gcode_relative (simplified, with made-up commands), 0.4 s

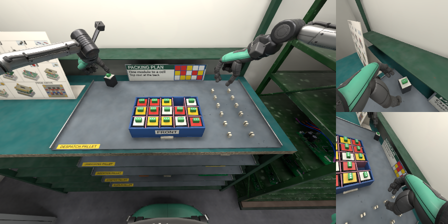R 556 -230 162, 0 0 -100, 76 65 0, 25, tips 15 26 125, 24 67 126, 6 66 126, -10 40 66, -21 40 59. L 688 315 137, 43 -16 -89, -36 -93 -1, 62, tips 15 -8 124, 24 -85 126, 6 -85 126, -10 -40 66, -21 -39 60. Base. Head -1 43. Camera 125 -1 462, 66 -1 -75, -1 -100 0

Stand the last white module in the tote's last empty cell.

T2 G91 G1 X24.9 Y3.6 Z-31.4 A0.1 B0.3 C0.8 S62.1
